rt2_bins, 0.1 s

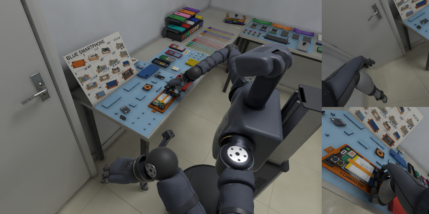R 435 -269 20, 0 0 -100, 99 -17 0, 18, tips 16 24 107, 17 70 108, 7 44 73, -10 39 63, -21 39 58. L 365 405 219, 0 0 -100, -100 0 0, 96, tips 15 12 123, 21 -106 124, 4 -106 125, -13 -107 122, -28 -104 102. Base. Camera 203 635 800, 23 -68 -69, -93 -37 7

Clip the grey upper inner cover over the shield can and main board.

0 128 128 130 128 128 128 205 128 128 128 128 128 128 128 128 128 128 128 128 128 128 128 128 128 128 128 128 128 0 128 128 128 128 128 128 128 128 128 128 128 128 128 128 128 128 128 128
